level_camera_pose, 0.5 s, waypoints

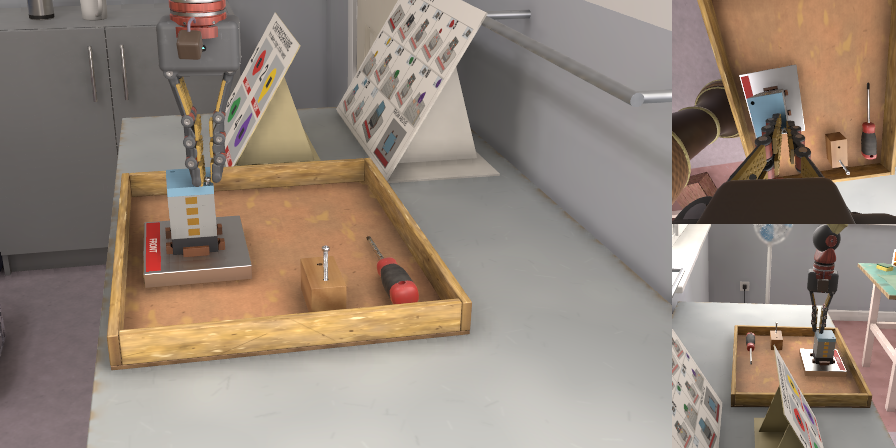R -157 357 1007, 0 100 0, 100 0 6, 8. Base. Camera 494, 0 40 92, 100 0 0
R461589502500600500600500506008 B500500500

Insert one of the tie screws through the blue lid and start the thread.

R462590501500600500547500412000
